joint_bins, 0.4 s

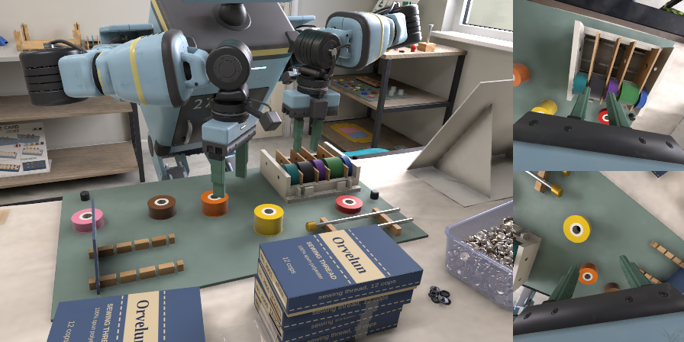R joints 134 40 -88 96 -82 96 22, 549 -200 110, -1 1 -100, 58 -81 -1, 74. L joints 144 19 -98 103 107 -82 73, 469 24 108, 0 -4 -100, 16 99 -4, 31. Torso joints 264. Base. Camera 1150 -496 454, -78 45 -44, 49 87 2

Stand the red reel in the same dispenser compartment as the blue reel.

121 75 128 94 122 122 146 171 117 190 150 185 137 157 127 71 128 128 128 128
